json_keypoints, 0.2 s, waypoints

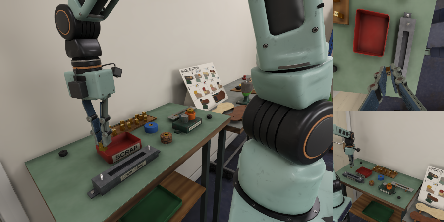R 443 52 115, 1 0 -100, -99 -13 -1, 12. Base. Camera 92 330 343, 44 -82 -36, -89 -45 -5
{"arm": {"points": [442.0, 52.2, 235.3, 458.8, 53.8, 115.4, 426.9, 49.7, 115.2]}, "base": [0.0, 0.0, 0.000]}

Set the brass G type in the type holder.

{"arm": {"points": [411.1, 67.2, 222.3, 420.8, 65.1, 102.3, 400.8, 68.7, 102.4]}, "base": [0.0, 0.4, 0.000]}
